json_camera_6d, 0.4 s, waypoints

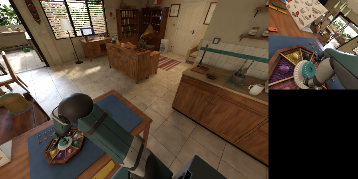R -507 366 702, 0 79 61, -93 -23 30, 37, tips 15 11 125, 15 83 125, 7 44 68. Base. Camera 1650, 0 -79 -61
{"arm": {"position": [-0.507, 0.366, 0.702], "rotation": [-0.378, 0.570, -0.729, -0.926, -0.229, 0.301], "gripper": 0.037, "thumb": [0.015, 0.011, 0.125], "index": [0.015, 0.083, 0.125], "middle": [0.007, 0.044, 0.068]}, "base": [0.000, 0.000, 0.000]}

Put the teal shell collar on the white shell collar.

{"arm": {"position": [-0.507, 0.375, 0.709], "rotation": [-0.378, 0.571, -0.729, -0.926, -0.230, 0.301], "gripper": 0.022, "thumb": [0.015, 0.015, 0.125], "index": [0.015, 0.080, 0.125], "middle": [0.007, 0.044, 0.069]}, "base": [0.000, 0.000, 0.000]}
